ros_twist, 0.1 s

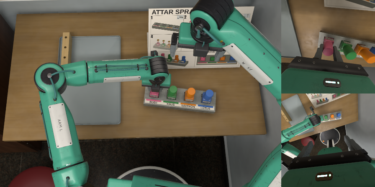R 490 -46 562, 0 1 -100, 0 -100 -1, 110. L 547 48 91, -1 0 -100, 2 -100 0, 33. Base. Camera 101 60 1344, 32 3 -95, 11 -99 0

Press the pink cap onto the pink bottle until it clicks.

right_twist: {linear: {x: 0.000, y: 0.000, z: 0.000}, angular: {x: 0.00, y: 0.00, z: 0.00}}
right_gripper: {position: 0.110}
left_twist: {linear: {x: 0.000, y: 0.000, z: 0.000}, angular: {x: 0.00, y: 0.00, z: 0.00}}
left_gripper: {position: 0.044}
cmd_vel: {linear: {x: 0.000, y: 0.000}, angular: {z: 0.00}}
